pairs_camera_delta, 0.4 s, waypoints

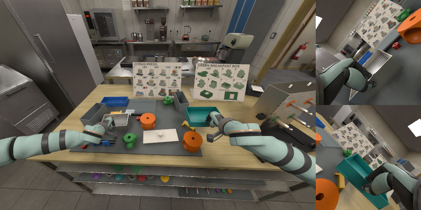R 241 88 503, 2 48 87, 3 -87 48, 0, tips 13 33 104, 18 44 106, 4 45 105. L -266 129 629, -3 52 85, 8 85 -52, 0, tips 13 -29 104, 17 -41 105, 4 -42 104. Base. Camera 547, 0 -78 -63

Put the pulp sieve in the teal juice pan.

R: position x=+0 y=+0 z=+0 rotation rx=+0.2 ry=+0.0 rz=+0.0 thumb thumb_x=+2 thumb_y=+11 thumb_z=-4 index index_x=-1 index_y=-10 index_z=-4 middle middle_x=+0 middle_y=-6 middle_z=-3 | L: position x=-1 y=-28 z=-23 rotation rx=+0.1 ry=+0.0 rz=+0.0 thumb thumb_x=+2 thumb_y=-14 thumb_z=-5 index index_x=+0 index_y=+6 index_z=-3 middle middle_x=+0 middle_y=+2 middle_z=-1 | base forward=+0 left=+0 turn_left=+0.0
